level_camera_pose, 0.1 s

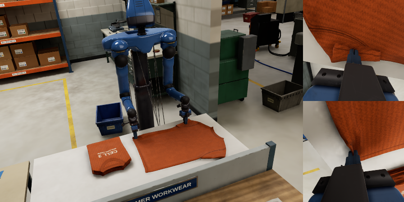R -232 1208 1761, 3 100 -8, 22 -9 -97, 4. L 207 1197 1922, -1 100 0, -91 -1 -42, 2. Base. Camera 2022, -4 45 89, 100 8 0
R442802690503600492522491403004 L552799730499600500409499458002 B500500500

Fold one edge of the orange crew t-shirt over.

R442803690503600492522491403006 L552799730499600500409499458001
